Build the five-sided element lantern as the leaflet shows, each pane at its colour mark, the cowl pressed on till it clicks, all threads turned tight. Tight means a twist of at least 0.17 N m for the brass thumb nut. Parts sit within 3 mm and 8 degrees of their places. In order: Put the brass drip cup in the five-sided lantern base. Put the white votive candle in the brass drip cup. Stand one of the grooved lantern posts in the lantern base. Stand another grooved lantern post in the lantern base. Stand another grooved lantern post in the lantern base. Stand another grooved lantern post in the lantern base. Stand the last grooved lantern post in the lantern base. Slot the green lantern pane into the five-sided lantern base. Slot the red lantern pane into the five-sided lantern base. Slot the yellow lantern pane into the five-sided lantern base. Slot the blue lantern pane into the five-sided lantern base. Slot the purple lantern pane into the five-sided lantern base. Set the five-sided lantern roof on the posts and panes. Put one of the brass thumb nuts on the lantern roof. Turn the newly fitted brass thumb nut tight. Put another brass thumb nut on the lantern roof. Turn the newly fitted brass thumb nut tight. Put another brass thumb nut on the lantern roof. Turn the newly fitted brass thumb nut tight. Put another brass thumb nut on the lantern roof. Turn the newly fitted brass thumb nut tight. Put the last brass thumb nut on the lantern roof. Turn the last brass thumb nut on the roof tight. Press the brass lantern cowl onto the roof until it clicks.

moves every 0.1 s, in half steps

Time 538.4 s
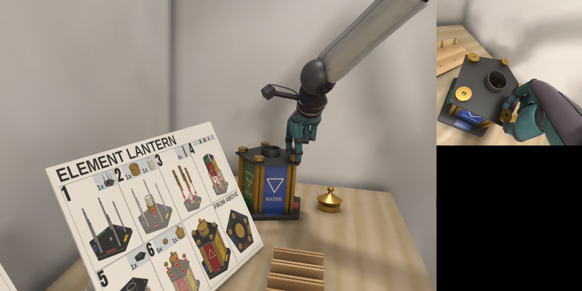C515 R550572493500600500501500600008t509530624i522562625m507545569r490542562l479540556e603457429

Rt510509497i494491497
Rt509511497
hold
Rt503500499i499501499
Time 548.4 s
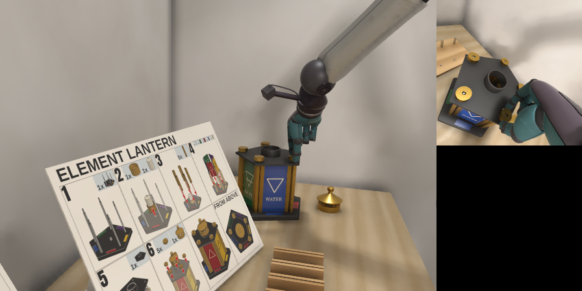C515 R550572493500600500501500600010t515529625i516563625m507545569r490542562l479540556e603457429

Rt503500499i498501500
Rt502497499i499504500
Rt500497500i500504500
Rt495498500i505502500
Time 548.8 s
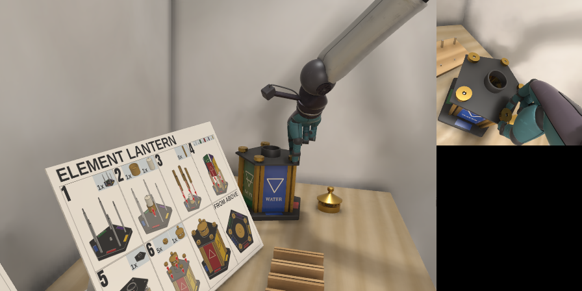C515 R550572493500600500501500600015t516526624i515567625m507545569r490542562l479540556e603457429

Rt488502500i511499500
Rt485506500i514494500
Rt489508500i511493500
Rt497508499i504492499
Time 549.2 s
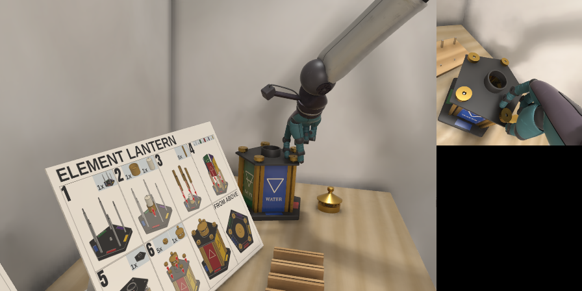C515 R550572493500600500501500600008t501531624i530562625m507545569r490542562l479540556e603457429

Rt505509499i497491498
Rt508510499i494490497
Rt509506500
Ri495493498
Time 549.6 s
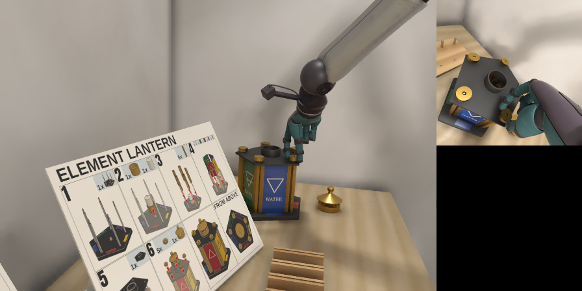C515 R550572493500600500501500600001t503535624i529558625m507545569r490542562l479540556e603457429

Rt509506499i494494498
Rt510506498i494493497
Rt511507498i494493497
Rt511508497i494492496
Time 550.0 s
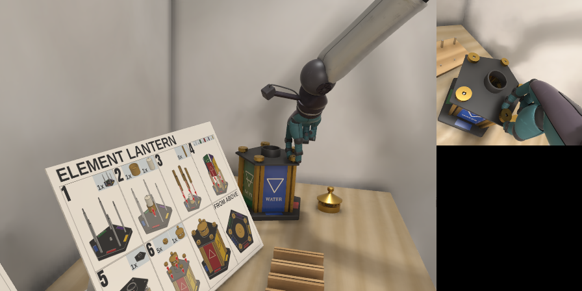C515 R550572493500600500501500600007t508531625i523562626m507545569r490542562l479540556e603457429

Rt511509497i494492497
Rt510510497i495491497
Rt508511497i497490497
Rt504501499i497500499
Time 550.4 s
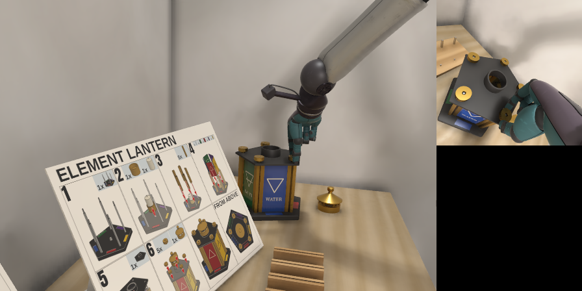C515 R550572493500600500501500600010t516529625i516563625m507545569r490542562l479540556e603457429

Rt502498499i498503499
Rt501497500i499504500
Rt498498500i503503500
Rt491500500i509500500
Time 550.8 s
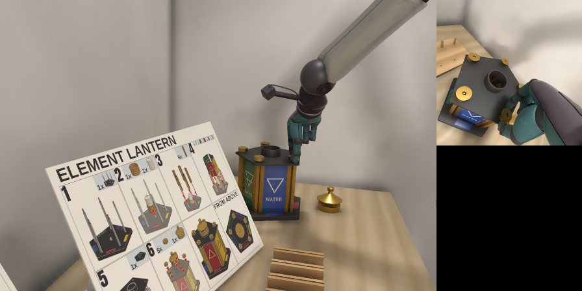C515 R550572493500600500501500600015t515526624i517567625m507545569r490542562l479540556e603457429

Rt486504500i514496500
Rt486507500i513493500
Rt493508500i506492500
Rt502509499i499491499
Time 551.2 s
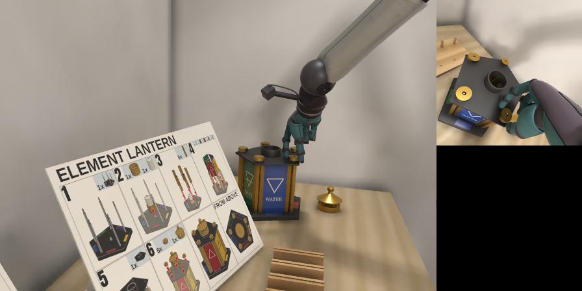C515 R550572493500600500501500600004t501533624i531559625m507545569r490542562l479540556e603457429

Rt507510499i494490498
Rt508509498i494491497
Rt509506500i495493498
Rt509505499i495493497
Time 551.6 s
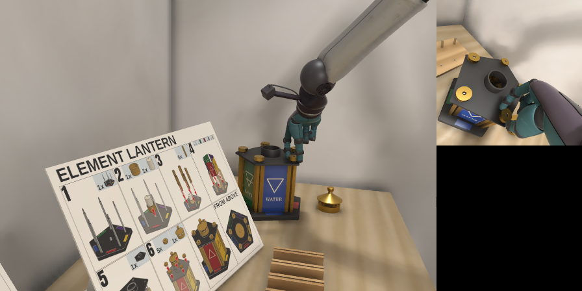C515 R550572493500600500501500600002t503535624i528559625m507545569r490542562l479540556e603457429

Rt510506499i495493497
Rt510506498i494493497
Rt511507498i493493497
Rt511508497i493492496
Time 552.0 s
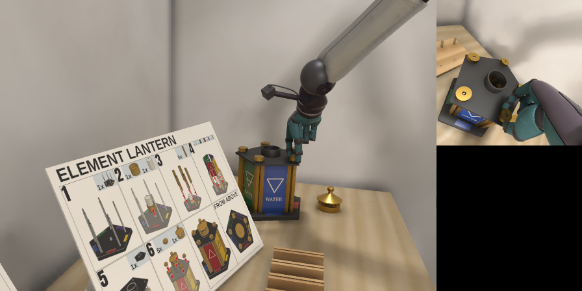C515 R550572493500600500501500600008t509530625i521562626m507545569r490542562l479540556e603457429

Rt511510497i495491496
Ri497490497
Rt507511497
Rt503499499i498502500
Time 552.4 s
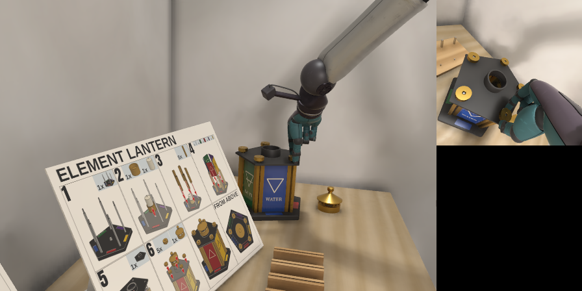C515 R550572493500600500501500600010t516529625i516563625m507545569r490542562l479540556e603457429

Rt502496499i499504499
Rt500497499i501504499
R502500500t493499500i506502500
Rt487503500i512498500
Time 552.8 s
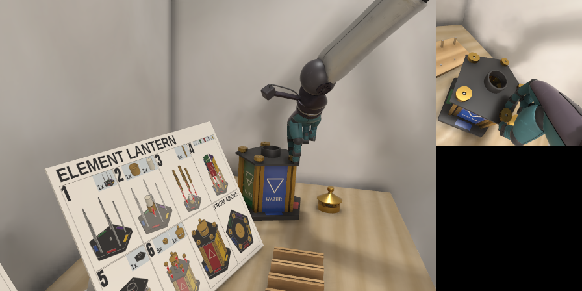C515 R550572493500600500501500600015t513526624i520567625m507545569r490542562l479540556e603457429

Rt485506500i514494500
Rt490508500i509492500
Rt498508500i502492499
Rt505510499i495490498
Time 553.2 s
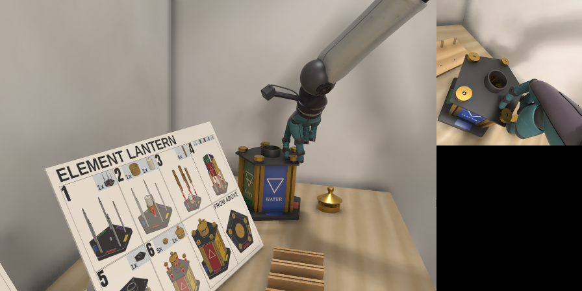C515 R550572493500600500501500600003t501534624i531559625m507545569r490542562l479540556e603457429

Rt508510499i494490498
Rt509506499i495493498
hold
Rt510506499i495493497
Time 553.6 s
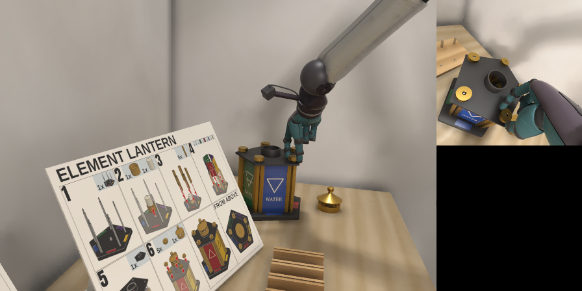C515 R550572493500600500501500600003t504534624i528559625m507545569r490542562l479540556e603457429

Rt510506499i494493497
Rt511507498i493493497
Rt511508497i493493496
Rt510509497i494492497
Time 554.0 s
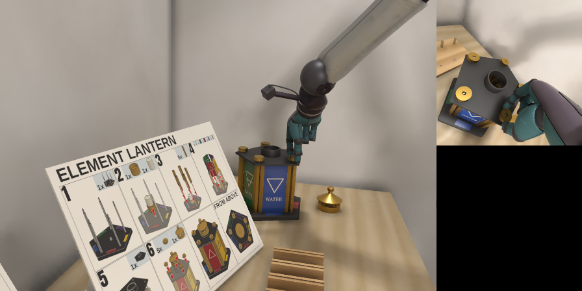C515 R550572493500600500501500600009t511530624i520563625m507545569r490542562l479540556e603457429

Rt510510497i496491497
Rt508511497
Rt503500500i498500500
Rt502497500i499503500
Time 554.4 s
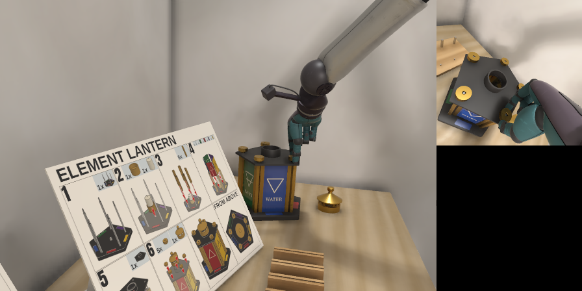C515 R550572493500600500501500600011t516528625i515564625m507545569r490542562l479540556e603457429

Rt501497499i499504499
Rt497498499i504502499
Rt490501500i510500500
Rt485505500i514495500
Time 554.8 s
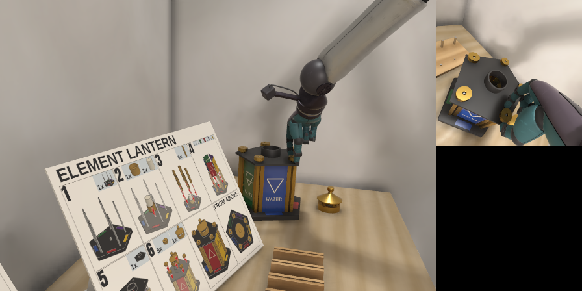C515 R550572493500600500501500600015t512526624i520567625m507545569r490542562l479540556e603457429

Rt487507500i512493500
Rt495508500i505492500
Rt503509500i498491499
Rt508510499i494490498
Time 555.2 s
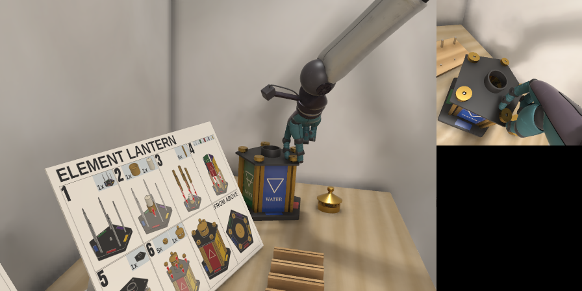C515 R550572493500600500501500600001t502535624i530557625m507545569r490542562l479540556e603457429

Rt509507499i494492498
Ri495493498
Rt509506499i495493497
Rt509506499i494493497
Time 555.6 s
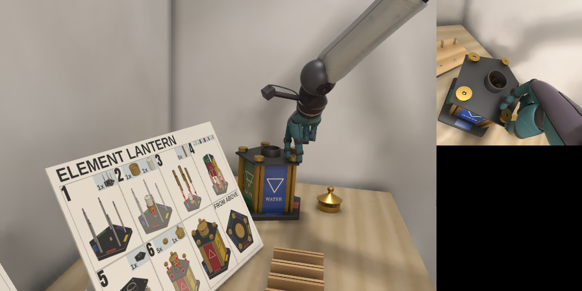C515 R550572493500600500501500600003t504533624i527559626m507545569r490542562l479540556e603457429

Rt510507498i493493497
Rt511508497i493493496
Rt511509497i494492496
Rt510510497i496491497
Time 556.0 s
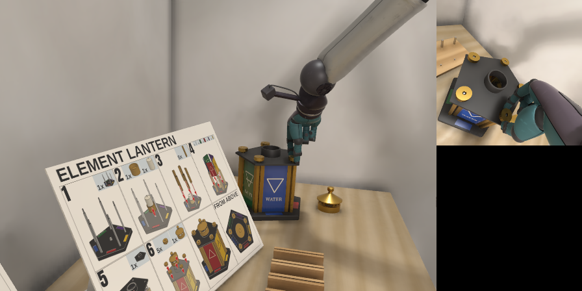C515 R550573493500600500501500600009t512530625i518563625m507545569r490542562l479540556e603457429

Rt508511497i497490497
Rt504501499i498500500
Rt502498499i498502499
Rt501497499i499504499
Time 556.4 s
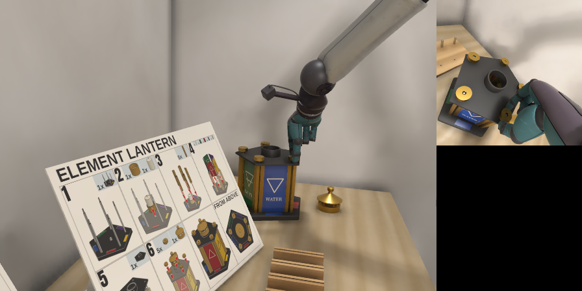C515 R550572493500600500501500600013t516527624i515565625m507545569r490542562l479540556e603457429

Rt499498500i502503500
Rt493500500i508501500
Rt487503500i513497500
Rt485507500i513493500
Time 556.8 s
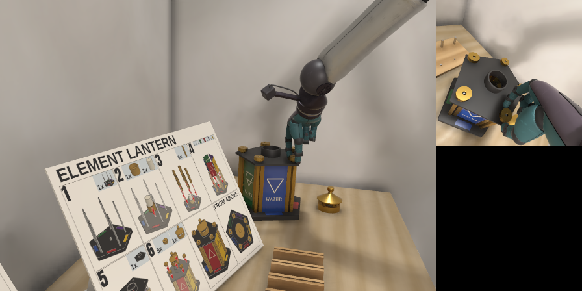C515 R550572493500600500501500600012t506528624i526565625m507545569r490542562l479540556e603457429

Rt491508500i508493500
Rt499509499i500492499
Rt506510499i495490498
Rt509509499i494490498
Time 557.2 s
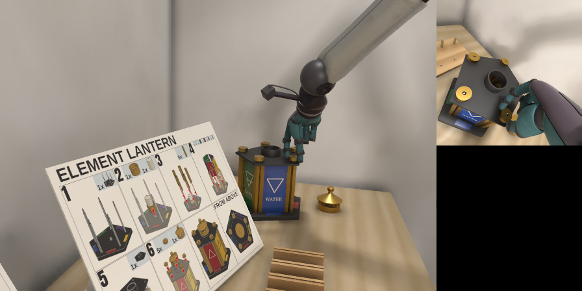C515 R550572493500600500501500600001t502536624i529558625m507545569r490542562l479540556e603457429

Rt509506500i495493498
Rt509505499
Rt510506499i495493497
Rt510506498i494493497
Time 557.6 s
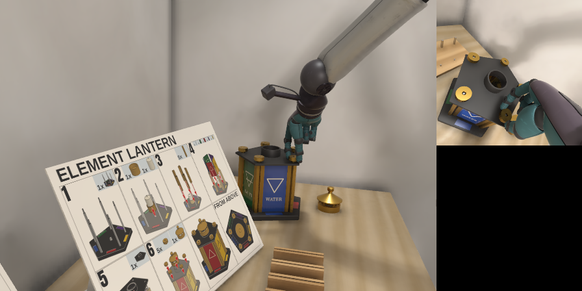C515 R550572493500600500501500600004t505533624i526560626m507545569r490542562l479540556e603457429

Rt511507498i493493497
Rt511508497i493492496
Rt511509497i495491496
Rt509510497i496490497
